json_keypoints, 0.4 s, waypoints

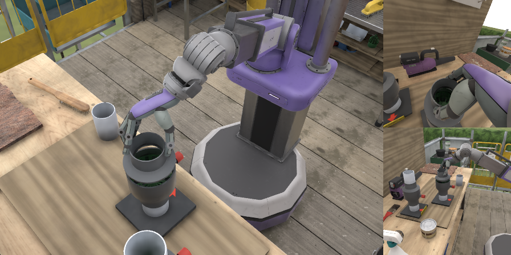R 761 109 1165, 40 29 -87, 59 -80 0, 69, tips 15 6 123, 22 91 122, 3 89 123, -12 86 120, -28 87 105. Base. Camera 1076 483 1779, -51 -42 -75, -63 77 0
{"arm": {"points": [713.0, 73.8, 1269.3, 734.2, 144.5, 1164.8, 787.1, 72.9, 1165.0], "thumb": [15.1, 6.2, 123.1], "index": [21.8, 91.2, 122.4], "middle": [3.5, 89.2, 123.0], "ring": [-12.3, 86.3, 119.6], "little": [-27.5, 86.6, 105.1]}, "base": [0.0, 0.0, 0.000]}

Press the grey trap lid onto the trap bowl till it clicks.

{"arm": {"points": [710.3, 72.6, 1266.8, 737.5, 138.7, 1163.5, 781.7, 78.8, 1163.6], "thumb": [19.9, 58.1, 105.8], "index": [19.1, 65.2, 122.5], "middle": [4.9, 68.8, 119.9], "ring": [-12.3, 85.4, 119.7], "little": [-27.5, 86.4, 105.1]}}
